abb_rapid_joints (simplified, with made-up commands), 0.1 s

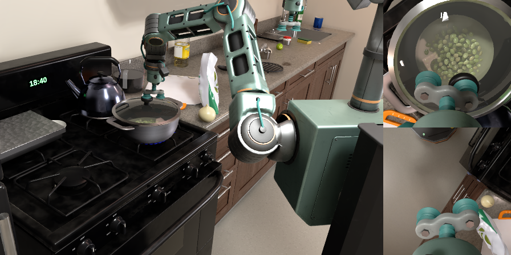R joints 154 -8 32 60 -66 -98 98, 458 24 442, 0 0 -100, 0 100 0, 40. L joints 133 -4 -51 88 -55 -44 7, 547 439 178, 1 3 -100, 0 100 3, 0. Torso joints 688. Camera -635 544 675, 87 -18 -46, -17 -98 6
T_ROB_R: MoveAbsJ [153.6,-7.9,31.9,60.1,-66.0,-98.2,97.7], v10, fine, tool0;
T_ROB_R: g_MoveTo 40.0;
T_ROB_L: MoveAbsJ [133.1,-4.4,-51.4,88.3,-54.6,-43.8,6.5], v10, fine, tool0;
T_ROB_L: g_MoveTo 0.0;
Set_torso [688.1];

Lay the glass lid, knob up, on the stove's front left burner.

T_ROB_R: MoveAbsJ [153.8,-7.8,31.9,60.3,-66.1,-98.1,97.8], v10, fine, tool0;
T_ROB_L: MoveAbsJ [134.3,-3.8,-51.8,87.2,-57.0,-45.3,8.1], v50, fine, tool0;
